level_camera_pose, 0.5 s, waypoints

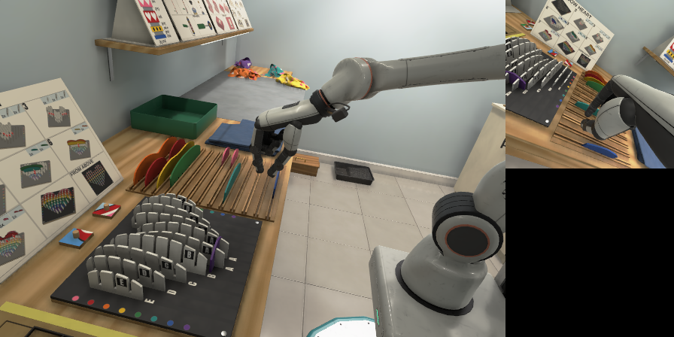R 77 355 692, -10 100 1, -96 -10 27, 0, tips 22 52 177, 23 81 178, 9 62 105, -14 57 94, -30 55 84. Base. Camera 1302, 5 46 89, 99 -12 0
R519589423490600501404490527000t500500500i500500500m500500500r500500500l500500500 B500500500

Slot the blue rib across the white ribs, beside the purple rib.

R531593449492600502404492526000t500501500i499501499l501499499
